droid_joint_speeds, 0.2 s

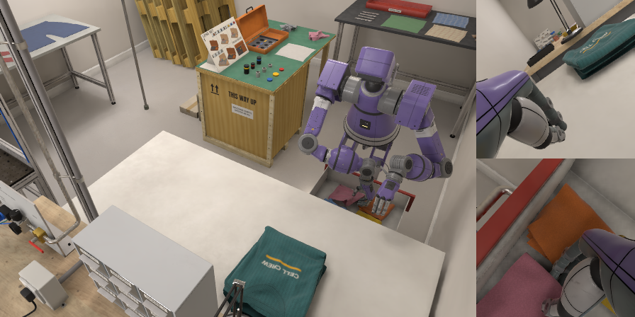R joints 77 3 -102 100 46 -79 13, 246 96 707, -1 -50 -87, 1 87 -50, 27, tips 15 26 124, 21 67 125, 4 68 125, -13 68 122. L joints 24 36 -9 139 8 -71 34, 468 212 903, 37 0 -93, -93 1 -37, 0, tips 14 -43 124, 21 -52 126, 4 -51 125, -13 -51 122. Torso joints 414. Base. Camera 1580 289 2067, -62 -42 -67, -55 83 -2

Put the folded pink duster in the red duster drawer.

[0.00, -0.01, 0.01, 0.00, 0.00, -0.01, 0.00, 0.68, 0.000, 0.000, 0.000, 0.000, 0.000, 0.000, 0.000, 0.000, 0.000, 0.000, 0.000, 0.000, 0.00, 0.00, 0.00, 0.00, 0.00, 0.00, 0.00, 1.00, 0.000, 0.000, 0.000, 0.000, 0.000, 0.000, 0.000, 0.000, 0.000, 0.000, 0.000, 0.000, 0.000, 0.000, 0.000, 0.00]
